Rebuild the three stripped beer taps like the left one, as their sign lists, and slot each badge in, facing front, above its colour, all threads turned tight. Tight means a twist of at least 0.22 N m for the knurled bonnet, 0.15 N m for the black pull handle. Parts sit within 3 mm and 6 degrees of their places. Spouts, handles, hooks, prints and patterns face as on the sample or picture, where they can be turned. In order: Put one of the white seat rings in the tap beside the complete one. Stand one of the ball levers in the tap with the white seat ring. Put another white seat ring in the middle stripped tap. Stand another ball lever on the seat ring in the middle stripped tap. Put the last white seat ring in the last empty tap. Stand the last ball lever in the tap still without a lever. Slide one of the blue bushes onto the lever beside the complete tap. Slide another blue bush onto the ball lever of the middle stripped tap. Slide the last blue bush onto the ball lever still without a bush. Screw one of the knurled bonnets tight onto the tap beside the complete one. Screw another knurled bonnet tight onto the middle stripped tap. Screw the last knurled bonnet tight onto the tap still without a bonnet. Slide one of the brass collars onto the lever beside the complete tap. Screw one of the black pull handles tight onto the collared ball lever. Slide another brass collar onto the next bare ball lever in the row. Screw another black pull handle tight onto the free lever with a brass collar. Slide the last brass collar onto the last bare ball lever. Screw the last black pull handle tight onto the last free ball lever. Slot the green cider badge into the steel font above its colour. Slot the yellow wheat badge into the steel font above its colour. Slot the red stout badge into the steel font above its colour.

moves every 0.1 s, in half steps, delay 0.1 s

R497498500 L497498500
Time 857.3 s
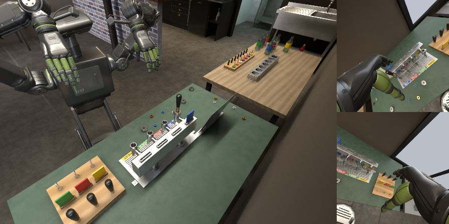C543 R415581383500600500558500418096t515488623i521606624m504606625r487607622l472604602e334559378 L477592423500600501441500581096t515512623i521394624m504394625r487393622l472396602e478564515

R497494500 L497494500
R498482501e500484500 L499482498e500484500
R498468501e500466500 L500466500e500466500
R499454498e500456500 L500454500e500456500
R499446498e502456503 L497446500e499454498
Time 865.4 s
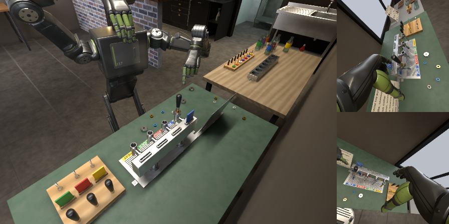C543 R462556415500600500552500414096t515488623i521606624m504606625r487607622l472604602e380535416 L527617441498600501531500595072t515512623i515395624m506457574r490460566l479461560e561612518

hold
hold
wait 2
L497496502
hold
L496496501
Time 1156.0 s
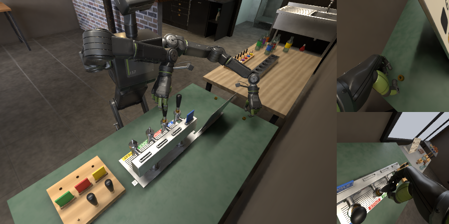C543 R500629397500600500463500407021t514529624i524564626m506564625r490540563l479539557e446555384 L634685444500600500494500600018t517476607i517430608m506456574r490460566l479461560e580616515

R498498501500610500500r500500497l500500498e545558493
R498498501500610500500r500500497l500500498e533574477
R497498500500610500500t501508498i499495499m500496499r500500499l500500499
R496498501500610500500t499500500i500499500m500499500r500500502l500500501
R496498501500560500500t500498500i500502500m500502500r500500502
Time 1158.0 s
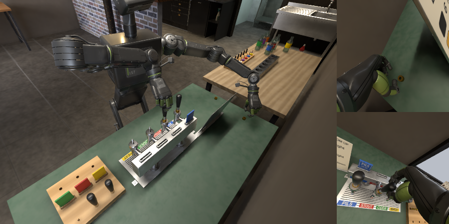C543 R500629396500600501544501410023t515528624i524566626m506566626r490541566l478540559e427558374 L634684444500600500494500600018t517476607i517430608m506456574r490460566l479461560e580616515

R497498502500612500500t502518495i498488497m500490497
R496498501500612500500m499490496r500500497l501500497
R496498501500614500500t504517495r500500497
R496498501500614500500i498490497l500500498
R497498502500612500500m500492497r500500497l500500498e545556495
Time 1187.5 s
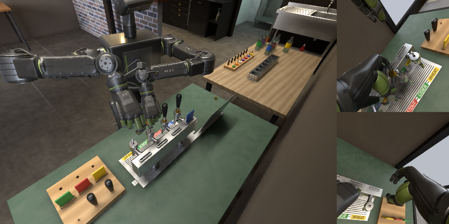C543 R474612350500600500557500418038t514521624i524573625m506573625r490540566l479539559e383569373 L483644381500600500464500593007t517469606i519438608m506455563r490457556l478459551e546591432

L506508501496500501500
L504508502496500501500
L504508502496500501500
L504508502
L503508500497500500500
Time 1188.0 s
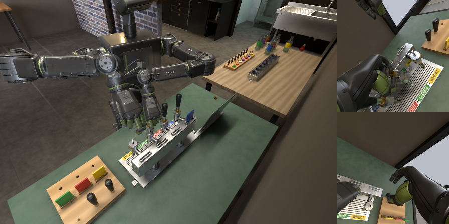C543 R474612350500600500557500418038t514521624i524573625m506573625r490540566l479539559e383569373 L484647380500600496464503593007t517469606i519438608m506455563r490457556l478459551e547593432

L501508502
L501510504
L501510504
L501508502
L501508502
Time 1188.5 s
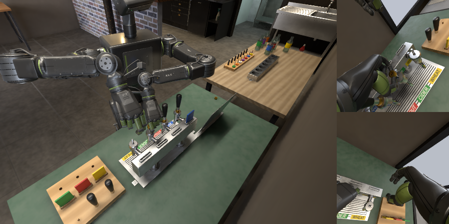C543 R474612350500600500557500418038t514521624i524573625m506573625r490540566l479539559e383569373 L485650380500600495464504593007t517469606i519438608m506455563r490457556l478459551e548595432

L500510503
L500510503
L500508503
L501508504
L502508503
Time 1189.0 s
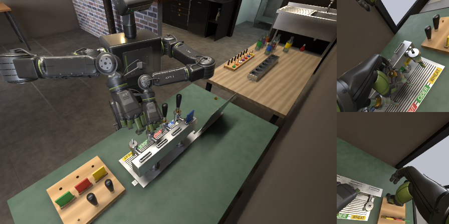C543 R474612350500600500557500418038t514521624i524573625m506573625r490540566l479539559e383569373 L485653380500600495464504593007t517469606i519438608m506455563r490457556l478459551e547597432

L501510502
L500510503
L500506503
hold
hold
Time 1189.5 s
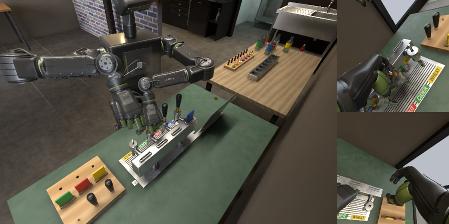C543 R474612350500600500557500418038t514521624i524573625m506573625r490540566l479539559e383569373 L485656380500600496464504593007t517469606i519438608m506455563r490457556l478459551e547599432

hold
hold
hold
L502498503
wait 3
Lt500498499i500505498
Lt500501500i500501500
Lt500502500i500498500
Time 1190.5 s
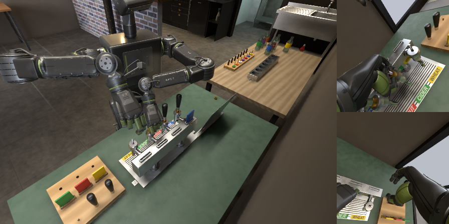C543 R474612350500600500557500418038t514521624i524573625m506573625r490540566l479539559e383569373 L485656380500600495464504593007t518469607i518438608m506455563r490457556l478459551e547599432

Lt500505501i500496500
Lt499507501i499492499m500501503r500501502l500501501
L500496503t499505500m500501507r500503503l501503503
Lt500502499i499496499m500502507r500502506l500502505
Lt500499499i499500500m500500506r500501504
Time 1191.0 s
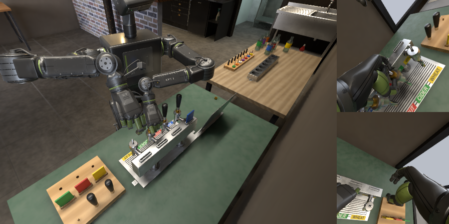C543 R474612350500600500557500418038t514521624i524573625m506573625r490540566l479539559e383569373 L485656380500600495464504593018t517477607i517430608m506457569r490460559l479461554e547598432

Lm500500505l500500502
Lr500500502l501500502
L502486503m500500502
Re502502499 L501466504r500500502e501476502
L501446504r500500502l500500502e501464502
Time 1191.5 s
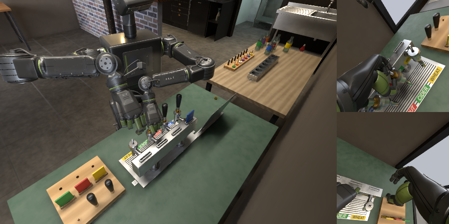C543 R474612350500600500557500418038t514521624i524573625m506573625r490540566l479539559e383569373 L485654380500600495464504593017t517475606i517431608m506457574r490460563l479461557e548598432

L500430503r500500502e500456503
L500426503r500500502e501458504
L501434504l500500501
L501446504
L501466504
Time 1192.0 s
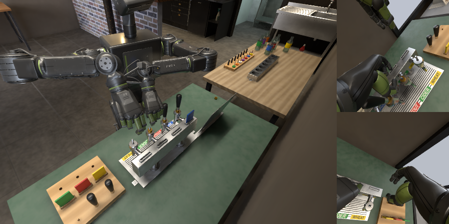C543 R474612350500600500557500418038t514521624i524573625m506573625r490540566l479539559e383569373 L485635380500600495464504593017t517475606i517431608m506457574r490460566l478461559e548586433

L500480503
hold
hold
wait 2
B500499501
B496494506
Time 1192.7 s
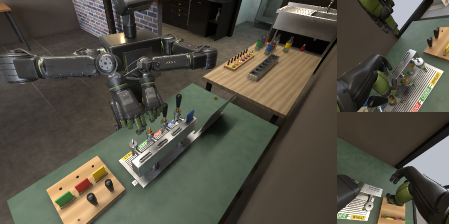C543 R474612350500600500557500418038t514521624i524573625m506573625r490540566l479539559e383569373 L485633380500600495464504593017t517475606i517431608m506457574r490460566l478461560e547585433

B489483514
B481470524
B475460532
B471454538
B469450540
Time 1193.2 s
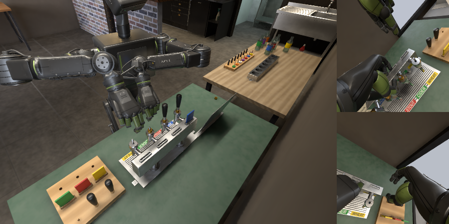C543 R468612352500600500563500423038t514521624i524573625m506573625r490540566l479539559e373569366 L476633383500600495456504590017t517475606i517431608m506457574r490460566l478461560e531585442

B469450540
B472455537
L508500501 B477462532
L508498504 B483472523
B490483514
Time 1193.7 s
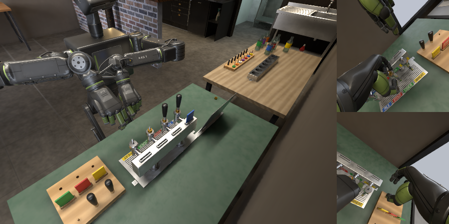C543 R456612354500600500573500431038t514521624i524573625m506573625r490540566l479539559e364569357 L461633386501600495445504583017t517475606i517431608m506457574r490460566l478461560e512585451

hold
hold
hold
hold
hold
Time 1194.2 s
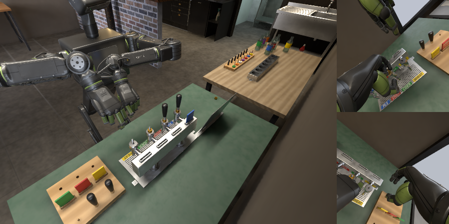C543 R457612354500600500574500433038t514521624i524573625m506573625r490540566l479539559e363569355 L460633386500600495443504582017t517475606i517431608m506457574r490460566l478461560e508585453

hold
hold
hold
hold
R497516490t501498500i500501500m500502500 L516496520t500501500i500499500
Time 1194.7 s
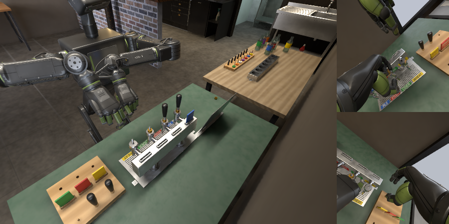C543 R455612354500600500574500433038t514521624i524573625m506573625r490540566l479539559e362569355 L458633386501600495443504582017t517475606i517431608m506457574r490460566l478461560e507585453

R487536474500498500500 L532494538500498500500
R482556458 L552494556500494500500
R481568446500498500500 L566494571500494500500t500501500
R479576440500496500500 L574492579500494500500e556500591
R479580440 L577492582502494499500e551494600
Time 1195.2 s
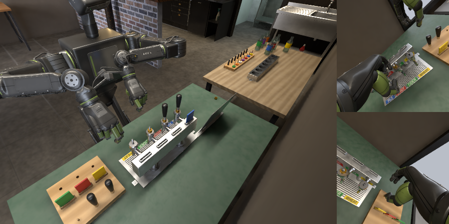C543 R452624345500600500575500434041t515519624i524574625m507575625r490540566l479539559e357577354 L469632397501600495441504580018t517476606i517430608m506457574r490460566l478461560e516586464

R478576443499498498500 L577492582502494499500e541496605
R479570448499498498500 L574492582503494500500
R483560452499496498500 L573490580503494500500
R485554458 L576494580502494499500
R488542469e499512498 L579496581500494500500
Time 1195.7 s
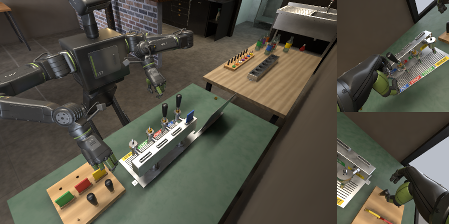C543 R446645329500600500577500437041t515519624i524574625m506575625r490540566l479539559e351587353 L490630419501600496436503577018t517477606i517430608m506457574r490460566l478461560e528586494

R490532477e502504499 L579498581501492502500
R493520485 L580502580503492500500
R494514489500498500500 L579508578502494499500
L581514574502494499500
R499500498 L581520571502492499500
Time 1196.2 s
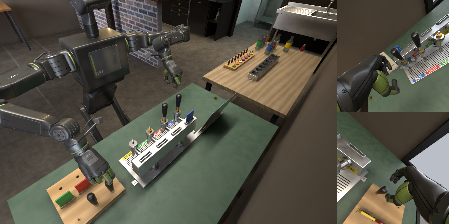C543 R444654323500600500578500438041t515519624i524574625m506575625r490540566l479539559e351589353 L511631440501600497431503573018t517477606i517430608m506457574r490460566l478461560e526592529

R500498500 L581524568500492500500
L582530565500494500500
L582536563502494499500
L581540558502492499500
L580546554500492500500
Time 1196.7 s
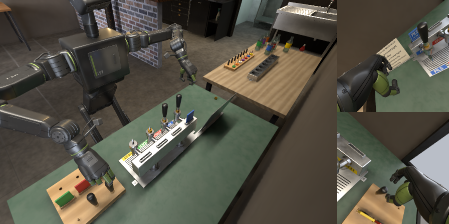C543 R444654322500600500578500438041t515519624i524574625m506575625r490540566l479539559e351589353 L534639458501600498427502568018t517477606i517430608m506457574r490460566l478461560e515597553

L579550552500494500500
L578554551500494500500
L577554546502494499500
L578556548502492499500
L577556546500492500500
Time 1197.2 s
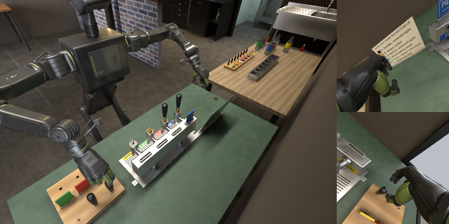C543 R444654322500600500578500438041t515519624i524574625m506575625r490540566l479539559e351589353 L556653472500600499423501564018t517477606i517430608m506457574r490460566l478461560e510598559

L577554546500494500500
L577554546500494500500
L577554546502494499500
L576554545502494499500
L573554544499494498500e524510469
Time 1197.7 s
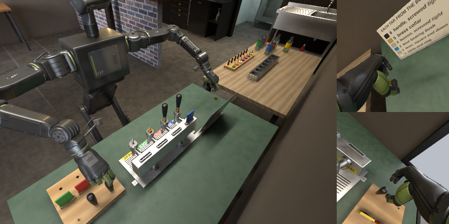C543 R444654322500600500578500438041t515519624i524574625m506575625r490540566l479539559e351589353 L578669485499600500419500559018t517477606i517430608m506457574r490460566l478461560e512600556

L568550541499494498500e526512465
L558540536500494497500e524510466
L545532528502496499500e518516468
L532518521500496500500
L517512512
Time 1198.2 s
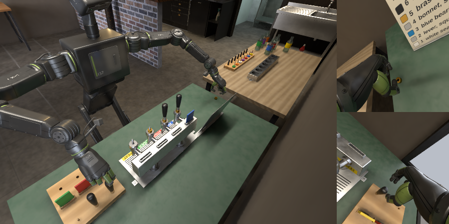C543 R444654322500600500578500438041t515519624i524574625m506575625r490540566l479539559e351590353 L596682495500600500416500555018t517477606i517430608m506457574r490460566l478461560e518604547

L508504504
hold
hold
hold
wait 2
R496498498 L496498498
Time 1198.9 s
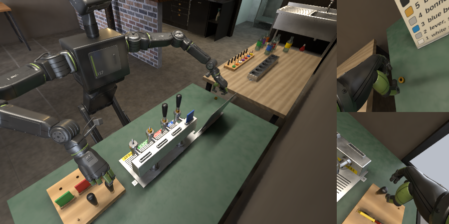C543 R444654322500600500578500438041t515519624i524574625m506575625r490540566l479539559e351590353 L599684497500600500416500554018t517477606i517430608m506457574r490460566l478461560e519605544

hold
R496498498 L494496499
hold
hold
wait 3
R497516502
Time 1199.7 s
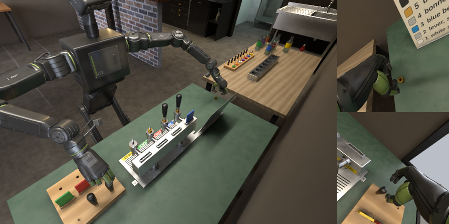C543 R444654322500600500578500438041t515519624i524574625m506575625r490540566l479539559e351590353 L598684497500600500416500554018t517477606i517430608m506457574r490460566l478461560e519605545

R497532502
R498540501
R497540500
R497540500
R498534501t500505500i500496500m500495500
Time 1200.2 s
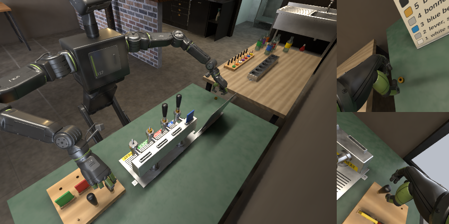C543 R443662322500600500578500438041t515519624i524574625m506575625r490540566l479539559e352592352 L598684497500600500416500554018t517477606i517430608m506457574r490460566l478461560e519605545

R498524501
R497514500i500496500m500495500
R497506500t500503500i500496500m500495500
Rt500503500i500496500m500495500
Ri500496500m500495500
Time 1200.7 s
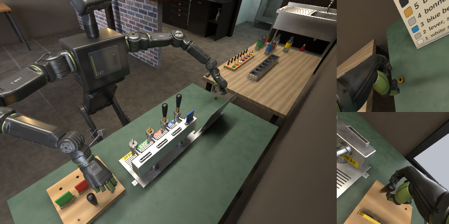C543 R444668322500600500578500438030t515524624i524569625m506569625r490540566l479539559e353595352 L598684497500600500416500554018t517477606i517430608m506457574r490460566l478461560e519605545

Rt500503500i500496500m500495500
Rt499503500i500496500m500495500
Rt499499500i500495500m500501500
Rt500504499i500499499m500499499
Rt501511498i499497499m500496498r500501498l500500498
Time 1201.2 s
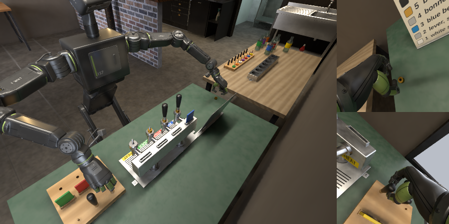C543 R444668322500600500578500438024t515525624i524564626m507563626r490540566l479539559e353595352 L598684497500600500416500554018t517477606i517430608m506457574r490460566l478461560e519605545

Rt502514497i499497499m499494498r500500497
Rt501511498i499495499l501500497
R498494501t501511497i499493498m500493498r500500497
R498480501r500500497l501501498
R498462501t501512497r500500497l500500498
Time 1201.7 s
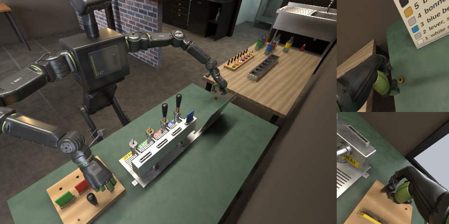C543 R444668322500600500578500438022t515527624i524565625m506563625r491540562l479540556e353595352 L598684497500600500416500554018t517477606i517430608m506457574r490460566l478461560e519605545

R501448507500498500500r500500497l500500498e497476502
R508438517500494500500t501514496i499493498m499493497l500500498
R518430529500486500500t501515496i499492498m499492497r499501498l500501498
R524422540500480500500t502516496r499501498l500501498
R527418547500476500500
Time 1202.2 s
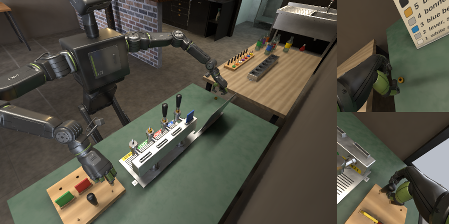C543 R446654326500600500582500442021t515527624i524564625m506563625r490540558l479540553e352589352 L598684497500600500416500554018t517477606i517430608m506457574r490460566l478461560e519605545

R531418549500474500500m500492497r500501499l500501499
R534420552500476500500l500501499
R533422555500476500500
R536424558500476500500r500501499e531464501
R538430562500476500500e540462502
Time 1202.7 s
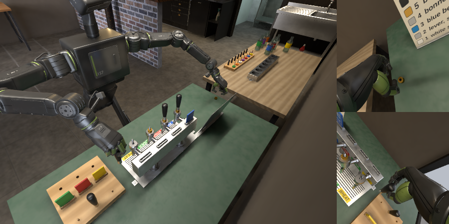C543 R455632339500600500593500462021t516527624i524564625m506562625r490541557l478542551e357582352 L598685497500600500416500554018t517477606i517430608m506457574r490460566l478461560e519605545

R542438566500476500500e545464503
R543448571500476500500
R546460575502478499500
R548476577502480499500
R546490571500482500500
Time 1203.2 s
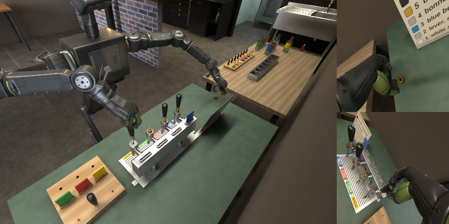C543 R468617358500600500599500484021t516527624i524564625m506562625r490542556l478542551e369573353 L599685497500600500416500554018t517477606i517430608m506457574r490460566l478461560e519605545

R539498563500482500500
R532504554502482499500
R526508543502484499500e537496504 L497496500
R517514532502488499500
R513516523500492500500
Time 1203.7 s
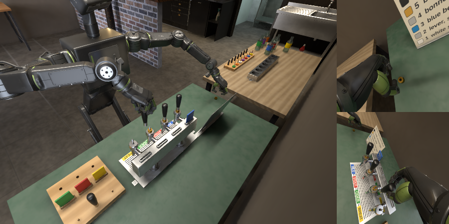C543 R480617374500600500600500501021t516527624i524564625m506562625r490542556l478542551e382571354 L599685497500600500416500554018t517477606i517430608m506457574r490460566l478461560e519605545

R507518515500494500500t500516496i498491498r500501500
R501512507
R497506502
hold
hold
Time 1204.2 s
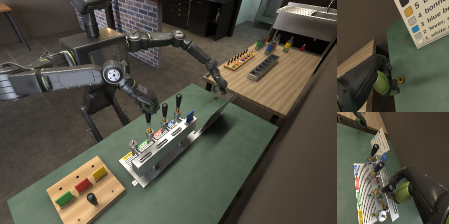C543 R482621378500600500600500506021t515527624i523564626m506562625r490543556l478542551e385572354 L599685497500600500416500554018t517477606i517430608m506457574r490460566l478461560e519605545

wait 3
R497500500
R499504498503500500500
R500508497506500501500
R502508496
R500508497503500500500
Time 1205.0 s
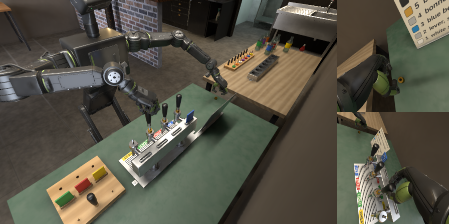C543 R483623378499600502600501505021t515527624i523564626m506562625r490543556l478542551e385573354 L599685497500600500416500554018t517477606i517430608m506457574r490460566l478461560e519605545

R499508498503500500500
R497508500
R497508500
R497508500
R497508500
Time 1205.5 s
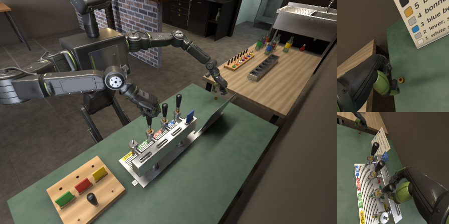C543 R483626377499600504600501506021t515527624i523564626m506562625r490543556l478542551e386575353 L599685497500600500416500554018t517477606i517430608m506457574r490460566l478461560e519605545

R496510501
R496510501
R497508500
R497506500
R497498500
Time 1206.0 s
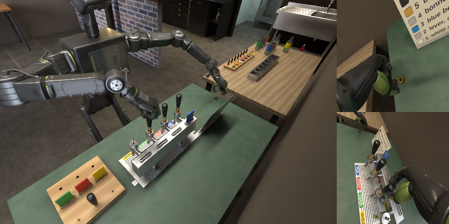C543 R483628378499600504600501506021t515527624i523564626m506562625r490543556l478542551e386576353 L599685497500600500416500554018t517477606i517430608m506457574r490460566l478461560e519605545

hold
hold
hold
hold
hold
R494498499496500498500
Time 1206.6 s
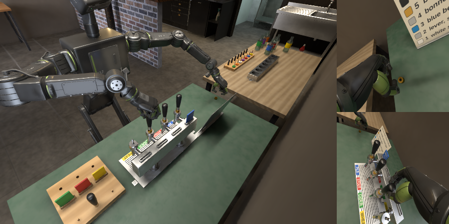C543 R483628378499600504600501506021t515527624i523564626m506562625r490543556l478542551e386576353 L599685497500600500416500554018t517477606i517430608m506457574r490460566l478461560e519605545

R493498501493504498500
R493500501494532499500
R494500499497564500500
R494500499500580500500e531472517
R494502499500590500500
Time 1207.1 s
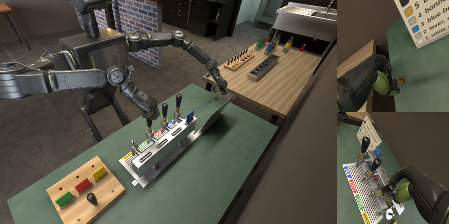C543 R483628378500600500594500467021t515528624i524564626m506563625r490543556l478542551e389570356 L599685497500600500416500554018t517477606i517430608m506457574r490460566l478461560e519605545

R496502498501598502500
R496502498501606502500t502516496i499490497
R496502498500610503500
R496502498500612503500
R497502500500610500500
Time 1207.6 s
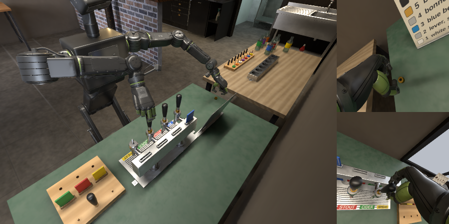C543 R483628378500600500534500406021t515527624i524563626m506562625r490543556l478542551e405565364 L599685497500600500416500554018t517477606i517430608m506457574r490460566l478461560e519605545

R497502500500612500500e584506556
R496504498501612502500t503513497i499494498m500495498e580508560
R498504497501610502500t501505499i500498499m500498499e571502564
R499502498501596502500t501499500i500502500m500501500
R499502498500520500500t502498500i500504500m500504500
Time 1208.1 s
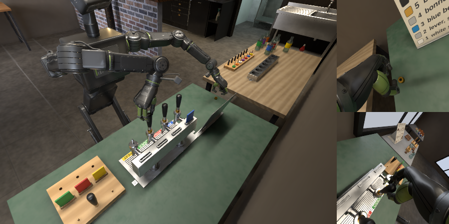C543 R483628378500600499437500422022t512525625i524562625m506562625r490543556l478542551e425564378 L599685497500600500416500554018t517477606i517430608m506457574r490460566l478461560e519605545

R498504497500436500500t502496500i500506500m500505500e472476487
R494500499503396500500t502494500i500508500m500509500r500498503l501498502
R492496503501390502500m500507500r500498506l500499503e437482455
R495496504500390500500m500504500r500500505l500498506e431496447
R498498504502390499500t500502500r500499503l500500504
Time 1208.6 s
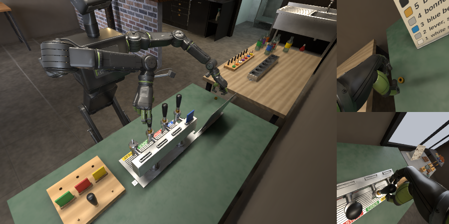C543 R482629377500600500509500400039t515518625i524572625m506572625r490541561l478540555e413560371 L598684497500600500416500554018t517477606i517430608m506457574r490460566l478461560e519604545

R498498501502390499500t500503500r500500502l500500502
R497496500499390498500t500507500i500496500m500495500r500499504l501499503
R496496501499392498500t500506500
R496498501502396499500t500506500i500496500m500495500e429528464
R497498500502406499500t500505500i500496500m500495500
